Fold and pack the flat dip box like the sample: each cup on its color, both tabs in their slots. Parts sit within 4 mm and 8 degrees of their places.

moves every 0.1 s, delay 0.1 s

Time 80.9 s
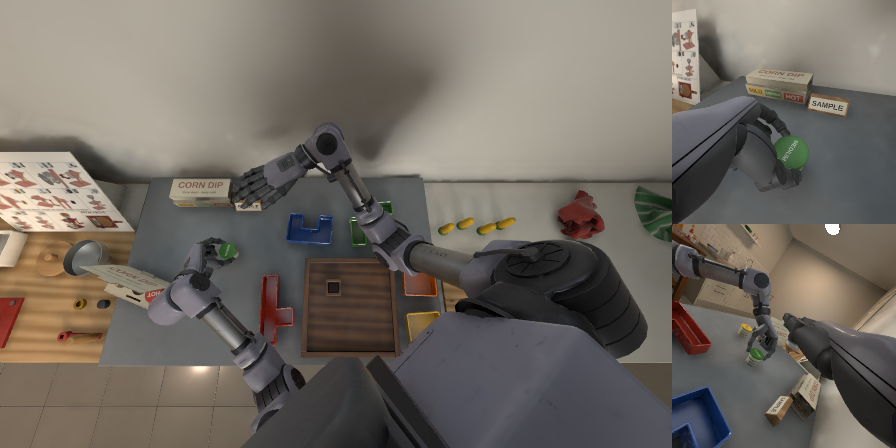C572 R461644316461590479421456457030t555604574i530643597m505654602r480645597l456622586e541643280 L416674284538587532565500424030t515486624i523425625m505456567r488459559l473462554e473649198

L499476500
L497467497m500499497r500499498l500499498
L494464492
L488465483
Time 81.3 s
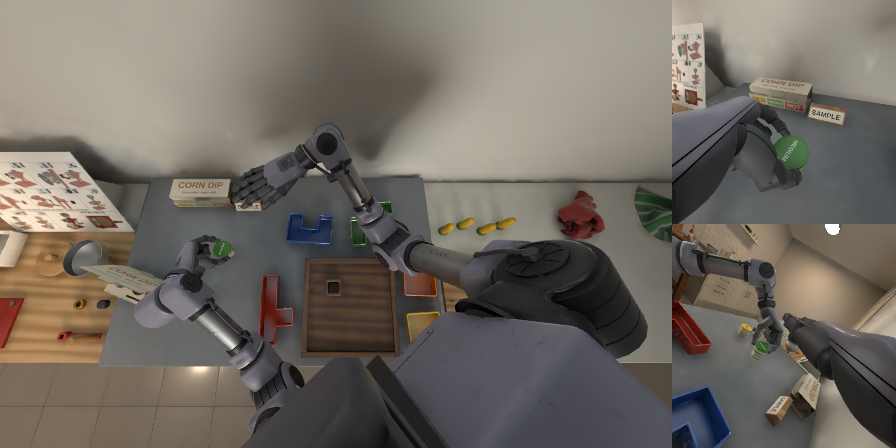C572 R461644316461590479421456457030t555604574i530643597m505654602r480645597l456622586e541643280 L416664283538587532565500424030t515486624i523425625m505456563r488458557l473461552e472648199

L481470474501499500500t502488499r500499499l500499499
L474476465
L471481459501500499500
L470482457501500499500
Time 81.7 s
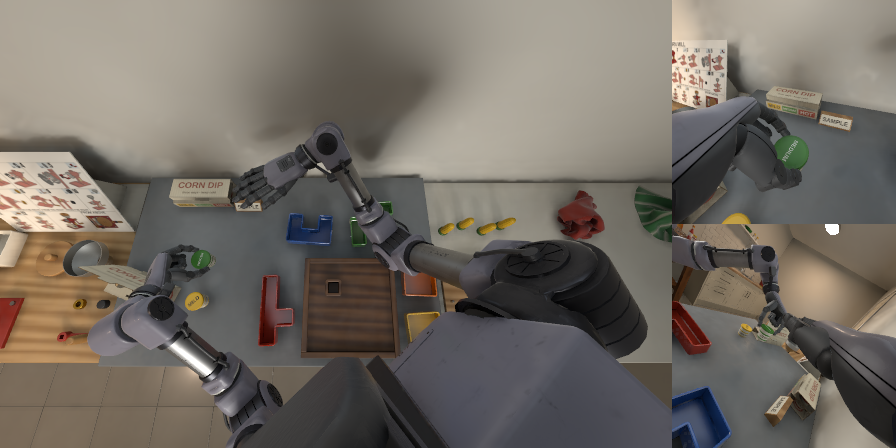C572 R461644316461590478421456457030t555604574i530643597m505654602r480645597l456622586e541643280 L407652271538586534566501425031t515486624i523425625m505455563r488457555l472460551e460648190

L469482456501499499500
L470483457
L469483457501499499500
L467484460502499499500
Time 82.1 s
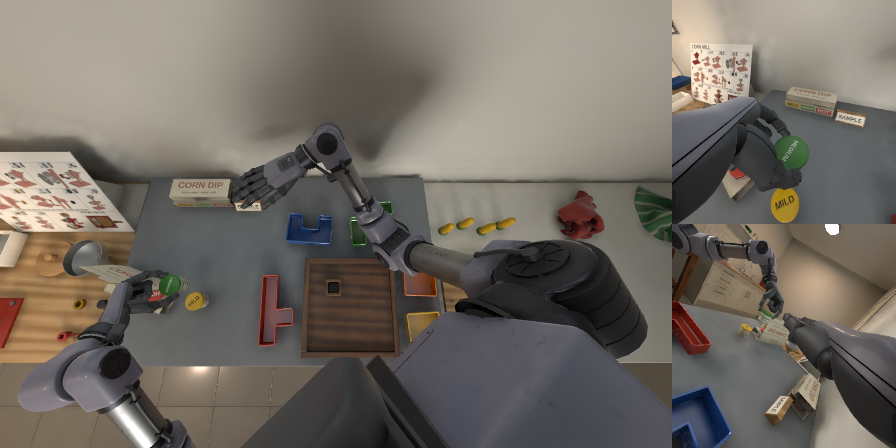C572 R461644316461590478421456457030t555604574i530643597m505654602r480645597l456622586e541643280 L395645254538586535566501425031t515486624i523425625m505455563r488457555l472460551e439639160

L465486466
L459489474
L453493484501499500500
L448497492502499500500
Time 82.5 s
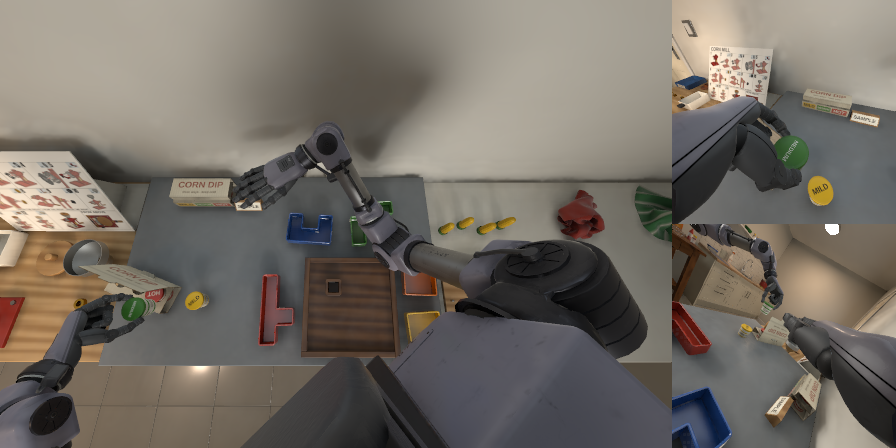C572 R461644316461590478421456457030t555604574i530643597m505654602r480645597l456622586e541643280 L380640241539585536567501426031t515486624i523425625m505455563r488457555l472460551e423614137

L448500497
L448502500501499500500
L452505503501499500500
L462514508501499500500
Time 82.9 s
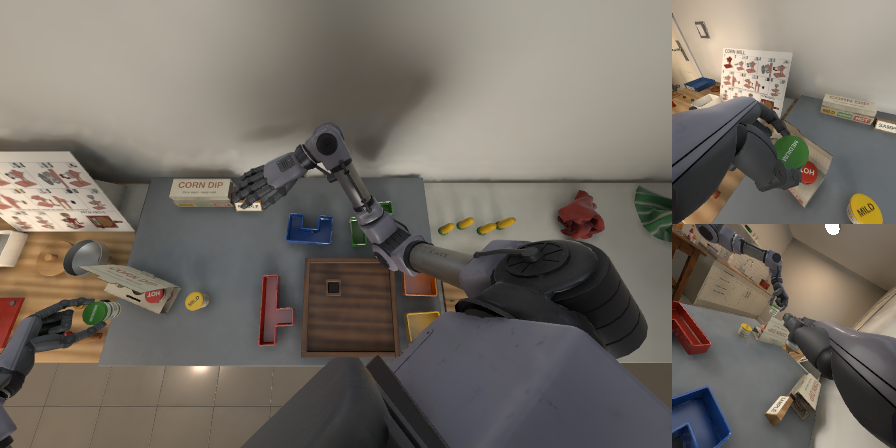C572 R461644316461590479421456457030t555604574i530643597m505654602r480645597l456622586e541643280 L359640240539583539568503427031t515486624i523425625m505455563r488457555l472460551e417615147

L475524513501499500500
L491535519
L501540522500499500500
L506539525
